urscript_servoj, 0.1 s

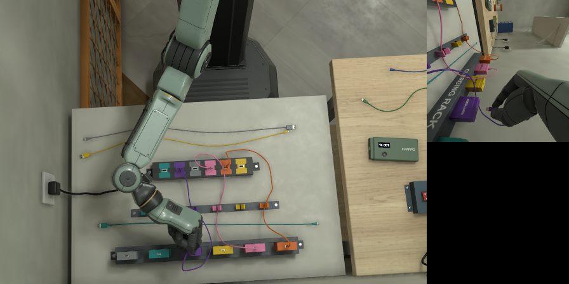R joints 29 21 68 70 -73 -140, 717 -114 1000, 81 8 -59, 7 97 23, 0, tips 19 47 148, 24 65 150, 8 54 76, -13 51 68. Torso joints 816. Base. Camera 686 -52 2269, -20 1 -98, 5 100 0
servoj([0.5129, 0.3656, 1.1863, 1.2269, -1.2782, -2.4517])
rq_move(255)
set_thumb([0.019, 0.047, 0.148])
set_index([0.024, 0.065, 0.150])
set_middle([0.008, 0.054, 0.076])
set_ring([-0.013, 0.051, 0.068])
set_torso([0.816])
set_base([0.000, 0.000, 0.0000])

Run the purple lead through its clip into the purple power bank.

servoj([0.5106, 0.3779, 1.1529, 1.2271, -1.2798, -2.4667])
rq_move(254)
set_thumb([0.021, 0.061, 0.144])
set_index([0.025, 0.051, 0.145])
set_ring([-0.013, 0.050, 0.068])
